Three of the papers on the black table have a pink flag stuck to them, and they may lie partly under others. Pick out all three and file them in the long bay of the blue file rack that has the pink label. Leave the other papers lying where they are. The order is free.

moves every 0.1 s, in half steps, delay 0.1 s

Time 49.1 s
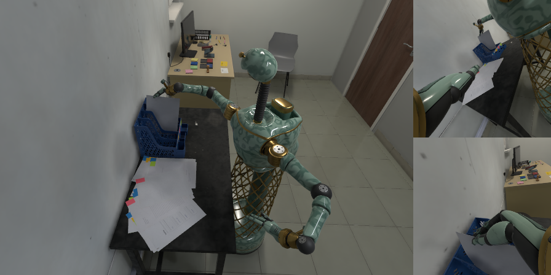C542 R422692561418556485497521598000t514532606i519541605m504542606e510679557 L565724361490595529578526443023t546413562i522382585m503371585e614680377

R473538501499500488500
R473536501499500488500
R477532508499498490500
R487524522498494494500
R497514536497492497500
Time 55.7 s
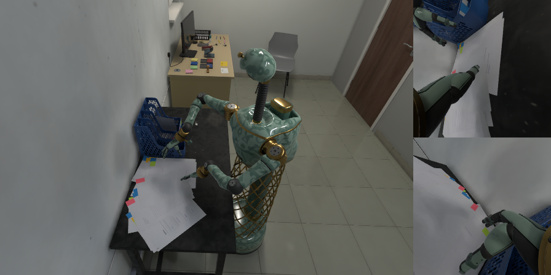C542 R453756492500599488404497472081t513489603i518589604m504590606e498686547 L488770450497595468584485448023t546413562i522382585m503371585e539710407

R499574502506500500500 L491510506
R502552499 L499504502
R502530501
R502514501
R504502499500500500500
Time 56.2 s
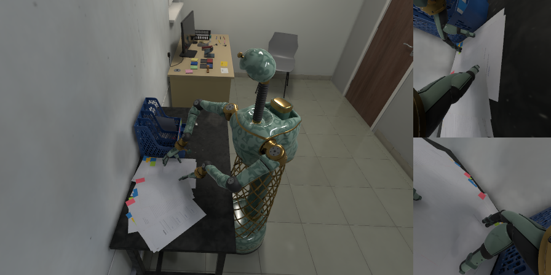C542 R453769492500600491404497472081t513489603i518589604m504590606e495691542 L487772451497595468584486448024t546413562i522382585m503371585e538710408

Li500501500
R502498499 Li501498497
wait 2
L503498497i500497496
L505498495
hold
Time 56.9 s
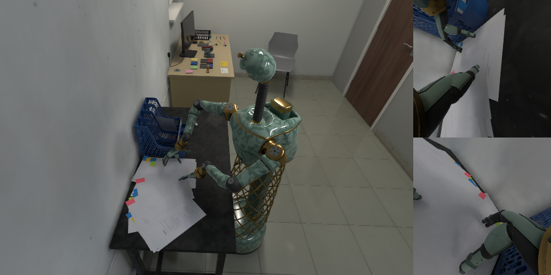C542 R453769492500600491404498472081t513489603i518589604m504590606e494691542 L487772450497595468584486448023t546413562i522382585m503371585e538710408

L504500499
hold
hold
R502502499
R504506499 L502502499
R504510499
